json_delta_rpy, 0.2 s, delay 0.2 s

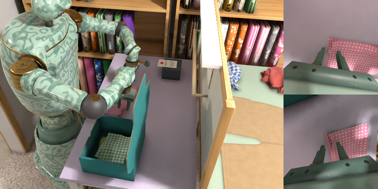R 429 -46 40, -8 2 -100, -99 12 8, 37. L 432 162 41, -3 -1 -100, -19 -98 1, 37. Base. Camera 669 -945 944, -12 74 -66, 99 16 0

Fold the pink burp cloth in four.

{"right": {"position": {"x": 2.0, "y": 5.3, "z": 6.4}, "rotation": {"roll": 0.1, "pitch": -0.6, "yaw": 3.9}, "grip": 0.36}, "left": {"position": {"x": -6.1, "y": 0.7, "z": 5.1}, "rotation": {"roll": -0.3, "pitch": -0.2, "yaw": 0.0}, "grip": 0.36}}
